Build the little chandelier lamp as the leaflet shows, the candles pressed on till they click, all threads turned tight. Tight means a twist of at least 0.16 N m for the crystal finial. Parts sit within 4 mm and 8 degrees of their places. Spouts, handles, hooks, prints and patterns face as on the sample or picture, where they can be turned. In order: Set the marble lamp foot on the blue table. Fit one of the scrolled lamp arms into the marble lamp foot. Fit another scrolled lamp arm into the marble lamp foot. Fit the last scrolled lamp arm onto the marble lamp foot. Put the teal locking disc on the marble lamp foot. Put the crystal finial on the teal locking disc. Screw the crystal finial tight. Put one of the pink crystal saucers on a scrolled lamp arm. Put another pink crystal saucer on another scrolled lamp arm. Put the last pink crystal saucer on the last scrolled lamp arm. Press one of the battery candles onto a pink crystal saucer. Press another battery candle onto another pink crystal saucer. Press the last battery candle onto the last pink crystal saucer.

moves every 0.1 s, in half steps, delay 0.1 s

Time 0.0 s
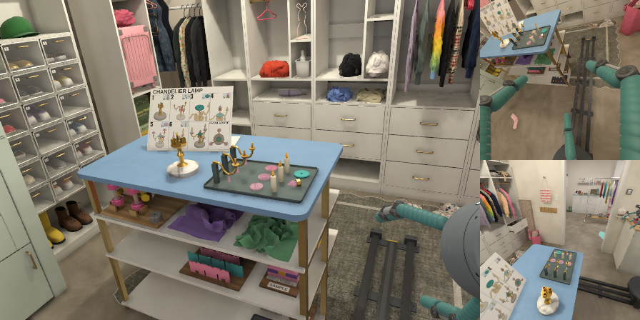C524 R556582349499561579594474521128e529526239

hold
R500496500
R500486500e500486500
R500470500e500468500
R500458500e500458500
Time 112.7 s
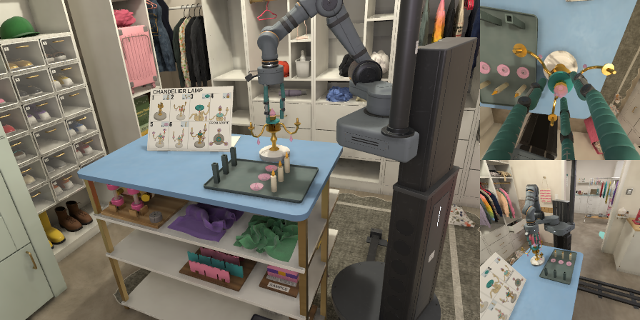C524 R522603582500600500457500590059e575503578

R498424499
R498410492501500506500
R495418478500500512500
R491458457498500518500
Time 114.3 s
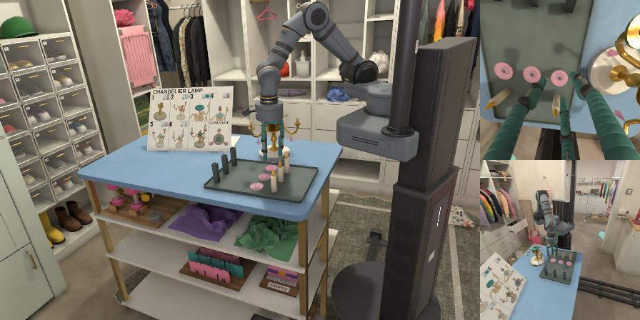C524 R515631547499600501457499590059e556514559

hold
R500500500
hold
R500504500
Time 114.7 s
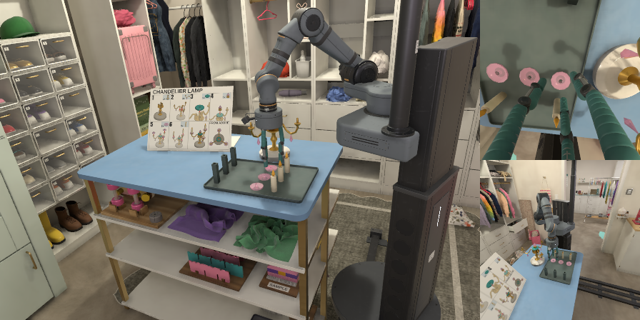C524 R516635546500600500457500590059e553517558

R501518503
R500534504
R501534503
R499526502
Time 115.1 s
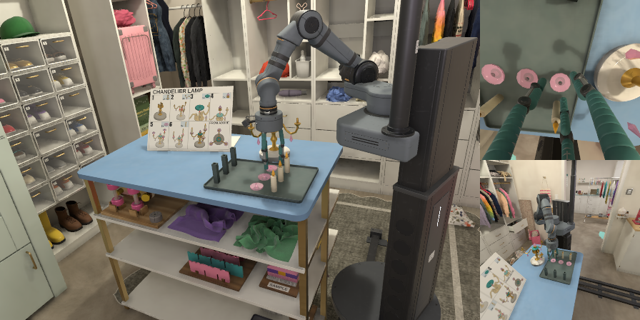C524 R516639547500600500457500590059e551519558

R500514500
hold
hold
hold
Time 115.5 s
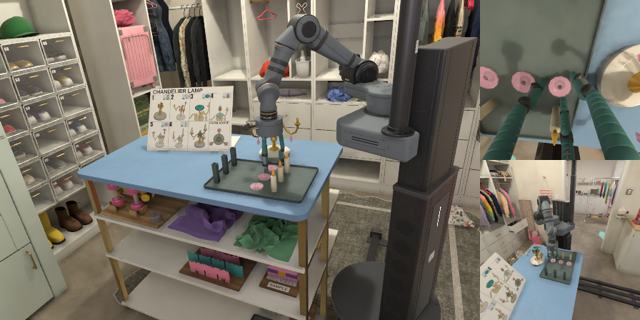C524 R516643547500600500457500590059e549521557

R500500500500500500460
R500500500500500500460
R500500500500500500460
R500500500500500500460
R500500500500500500460
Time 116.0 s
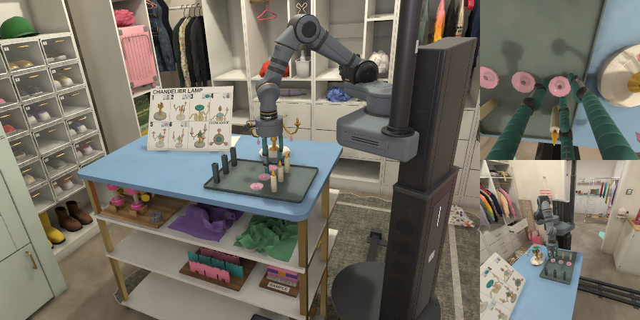C524 R516643547500600500457500590047e550521557

R500500500500500500490
R500500500500500500490
R500500500500500500490
R500498500
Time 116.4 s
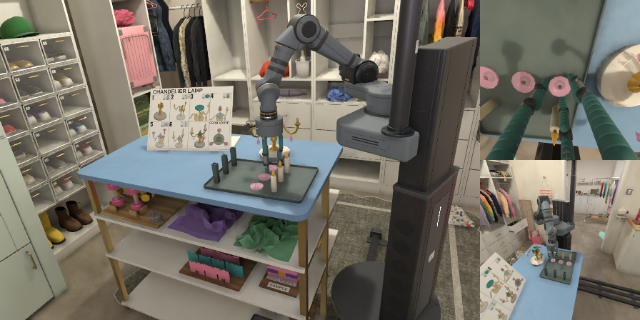C524 R516643547500600500457500590046e550521557

R500496500
R500488500
R500478500
R501454503501500503500
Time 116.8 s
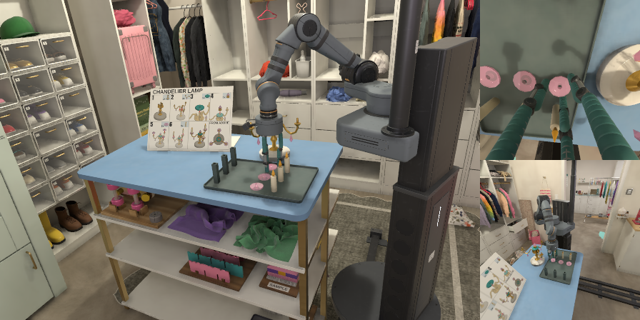C524 R516641547500600500457500590046e550520558

R500422504500500507500
R501398510499500513500
R501390517498500522500
R499388528496500528500
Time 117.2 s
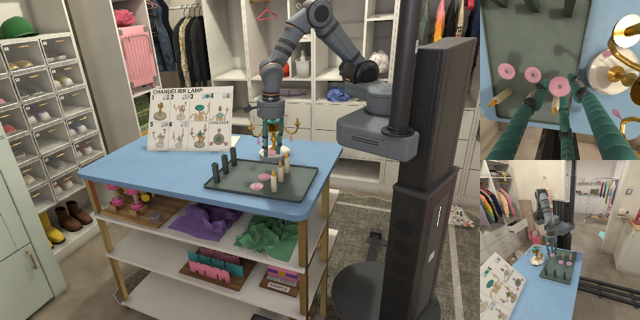C524 R515623548492600499457497590046e560511560

R500388538497500531500
R502394550498500527500
R504402561498500518500
R504410573499500509500
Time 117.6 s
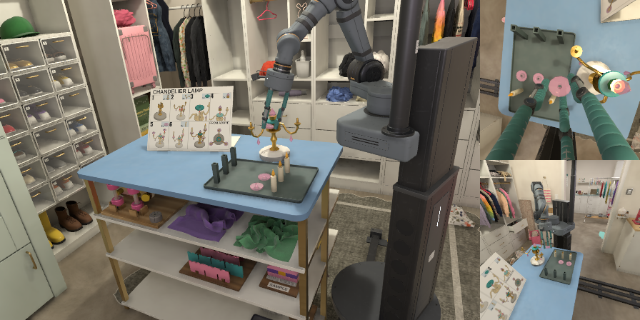C524 R516600558471596497458490590046e584499569

R504418580
R508426590
R508434597
R511446603503500492500
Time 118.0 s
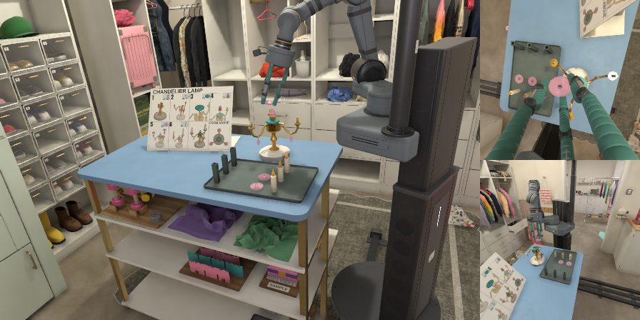C524 R517582575468595496458490590046e597496575

R512458609504500482500
R512484609504502474500
R511516603505502470500
R510554586506500468500
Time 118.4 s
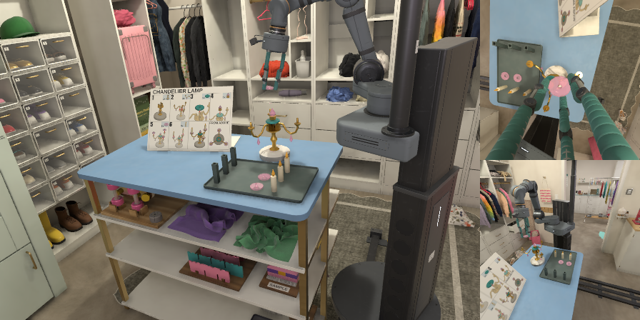C524 R520575598481598497457494590046e592497581

R507586561504500472500
R505594534504500479500
R503580514505500489500
R502550504
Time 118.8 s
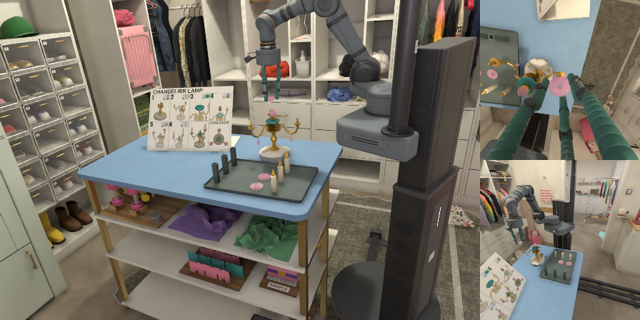C524 R521592609500600499457501590046e577504588

R503522499
R500504500
Re502508504
hold
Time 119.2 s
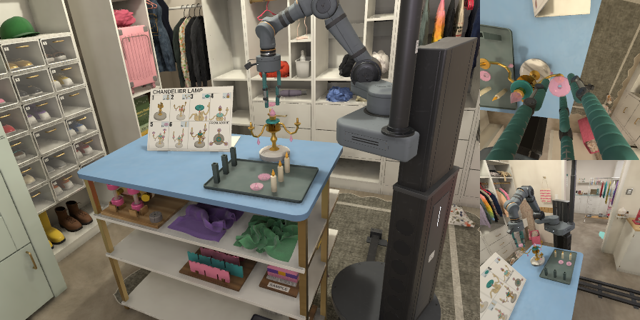C524 R522597609500600500457499590046e575505589

hold
hold
R497506498
R497510498
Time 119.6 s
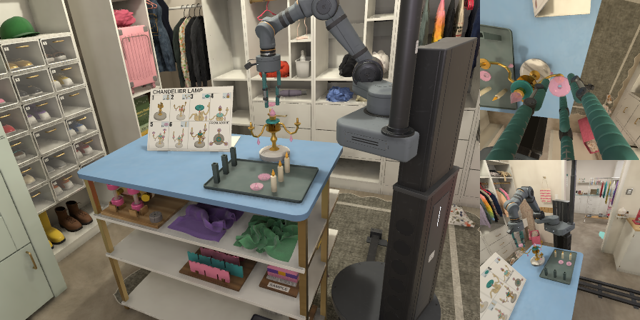C524 R521597609500600500457500590046e575506589

R498512499
R500514500
R500514500
R500514500
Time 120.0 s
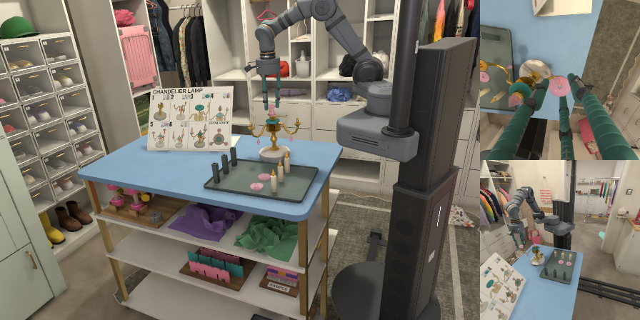C524 R521600609500600500457500590046e574507590

R500516500
R500518500
R500518500
R500518500
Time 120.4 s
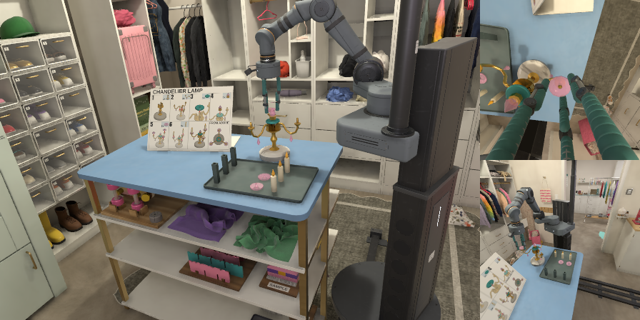C524 R521603609500600500457500590046e573508590

R500512500
hold
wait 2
R500500500500500500513
hold
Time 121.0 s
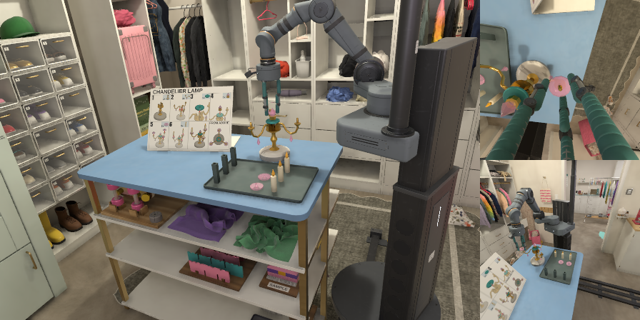C524 R521605609500600500457500590046e573509590

hold
hold
hold
hold
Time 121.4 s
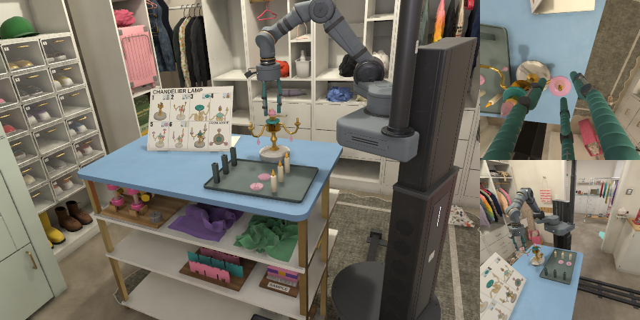C524 R521605609500600500457500590059e573509590

R500494500
R500488500
R499464497499500502500
R497430493499498506500
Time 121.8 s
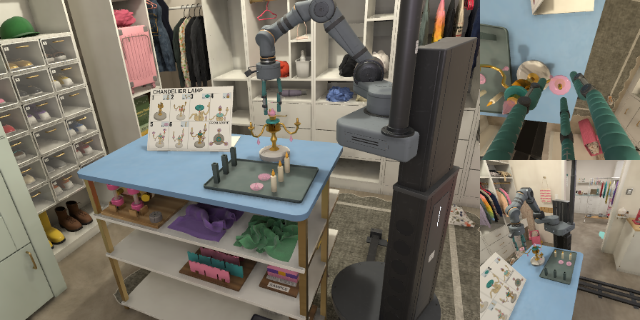C524 R521603609500600500457500590059e573508590

R495406478499496516500
R490398456499494528500
R484416427500490538500
R477450401502488542500
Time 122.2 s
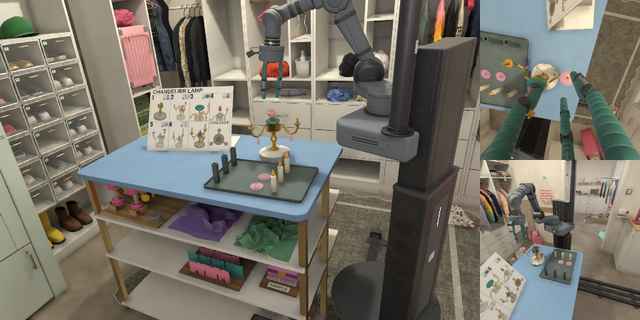C524 R519584602484599500454493588059e584501586

R475488385502488539500
R473514380501486529500
R475534381503486518500
R477546385502486508500
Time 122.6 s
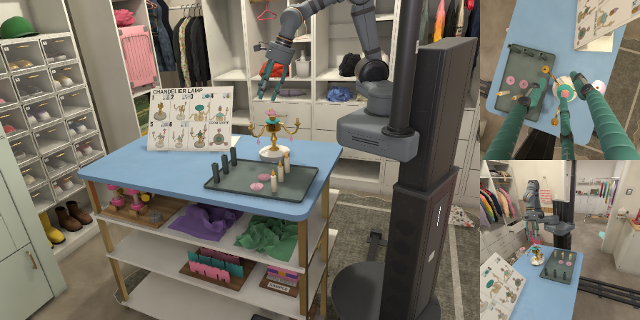C524 R514582578460592499449478583059e600496577

R478556388503486502500
R480562391504486498500
R484570393504486490500
R486578402504486482500
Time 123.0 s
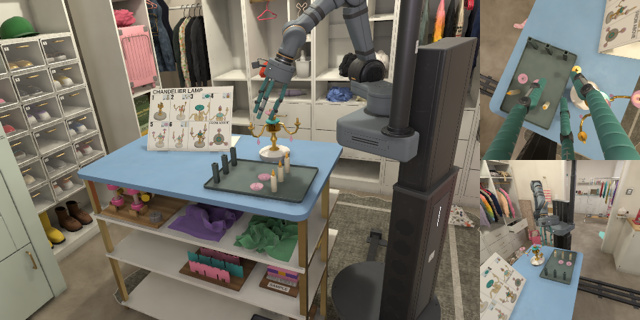C524 R510594555459591499441475577059e592497570

R487588412505486470500e394544444
R489594423504486460500e379554441
R493604435502488459500
R494610449502490463500
